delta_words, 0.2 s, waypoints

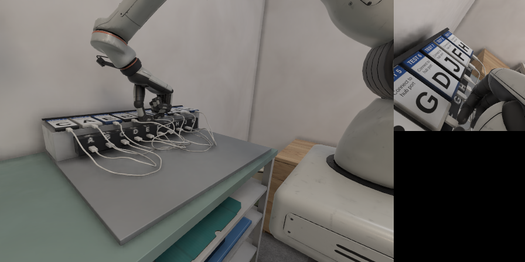R -152 159 676, 4 100 3, 66 -5 75, 0, tips 24 54 154, 26 82 157, 9 61 102, -14 56 89, -30 56 81. Base. Camera 254, 1 27 96, 100 -5 0

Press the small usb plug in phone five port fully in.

R left 2 away 1 tipaway 0 open 6t501491501i500503501m500500503r500500503l500500503
